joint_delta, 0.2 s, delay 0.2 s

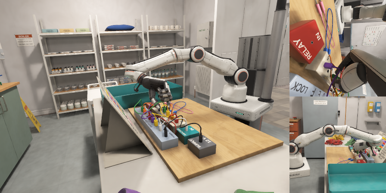R joints 23 56 50 -69 -154 54, 681 -61 89, 33 70 -63, -90 43 1, 7, tips 21 46 177, 22 86 178, 9 61 105, -14 57 94, -30 56 84. Torso joints 390. Base. Camera 1194 536 388, -53 -80 -29, -82 57 -6

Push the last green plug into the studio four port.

R491495498473516503499t500500500i500500500m500500501l500500500 B500500500
